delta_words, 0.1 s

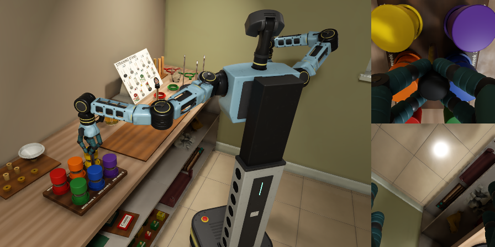R 502 642 1637, 0 100 0, -95 0 -30, 112, tips 19 -66 131, 19 66 131, -19 66 131, -19 -66 131. L -362 757 1006, 0 100 -2, 89 -1 -46, 1, tips 20 7 129, 19 -10 130, -19 -12 131, -19 12 131. Base. Camera 927, 3 51 86, 100 -6 0

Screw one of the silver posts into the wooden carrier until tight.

R right 0 tipaway 0 L down 5 close 1t499491496i500518491m500519490r500481491 B500500500
